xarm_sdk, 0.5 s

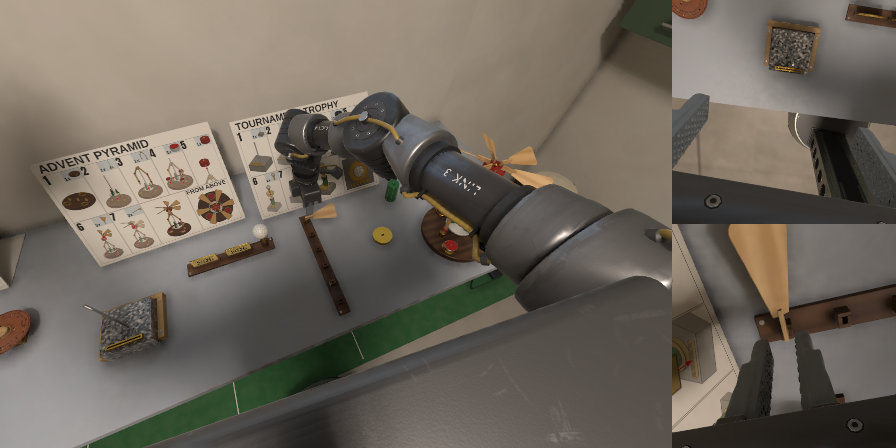R 646 -97 838, 0 4 -100, -100 -9 0, 19. L 471 423 1249, 0 0 -100, 0 -100 0, 110. Base. Head -17 54. Camera 120 -21 1491, 56 -17 -81, -30 -96 0
right.set_servo_cartesian([646.5, -97.0, 838.1, -180.0, 2.6, -85.0])
right.set_gripper_position(145)
left.set_servo_cartesian([470.9, 422.7, 1249.1, 180.0, 0.0, 0.0])
left.set_gripper_position(850)
base.move(0.0, 0.0, 0.0)
head.move(-17.2, 54.5)

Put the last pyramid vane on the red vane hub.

right.set_servo_cartesian([646.4, -96.5, 806.7, -180.0, 2.5, -85.0])
left.set_servo_cartesian([470.8, 422.7, 1249.2, 180.0, 0.0, 0.0])
